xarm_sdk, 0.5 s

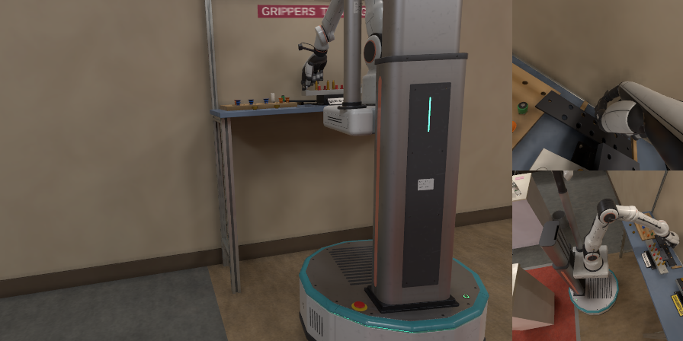R 665 120 914, 0 1 -100, 99 13 0, 0, tips 36 109 138, 30 115 177, 7 57 91, -14 53 84, -30 53 78. Base. Camera -1203 552 934, 97 -7 -21, -9 -100 -5
arm.set_servo_cartesian([664.7, 120.0, 913.8, 179.8, -0.3, 97.5])
arm.set_gripper_position(0)
arm.move_thumb(35.9, 109.3, 137.9)
arm.move_index(29.8, 115.2, 176.7)
arm.move_middle(7.5, 57.1, 90.6)
arm.move_ring(-13.6, 53.4, 83.6)
arm.move_little(-29.8, 53.3, 77.6)
base.move(0.0, 0.0, 0.0)

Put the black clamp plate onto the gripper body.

arm.set_servo_cartesian([665.2, 120.3, 909.7, 178.9, -0.5, 100.0])
arm.move_thumb(37.0, 117.9, 128.1)
arm.move_index(29.0, 100.8, 176.0)
arm.move_middle(7.5, 56.6, 91.2)
arm.move_ring(-14.4, 52.6, 84.3)
arm.move_little(-29.1, 52.8, 78.1)
